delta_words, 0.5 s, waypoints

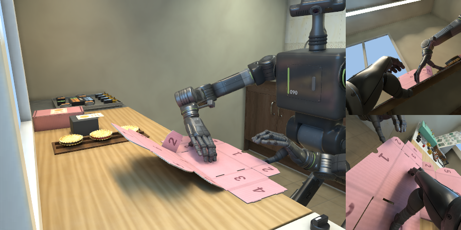R 90 387 931, -5 100 -4, 39 -1 -92, 96, tips 15 -37 105, 21 130 107, 4 132 107, -12 131 104, -31 124 85. L 277 347 860, -97 24 3, 24 97 -1, 68, tips 15 -5 124, 21 -88 125, 4 -88 125, -12 -89 122, -27 -91 109. Base. Camera 1223, -1 24 97, 100 3 0

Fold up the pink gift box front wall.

R right 1 down 13 away 2 tipaway 1t500501501i500500500m500498502r500500500l500501499 L left 30 up 56 near 15 tipright 1 close 10t500497499i500500500m500500500r500500500l500499500 B500500500
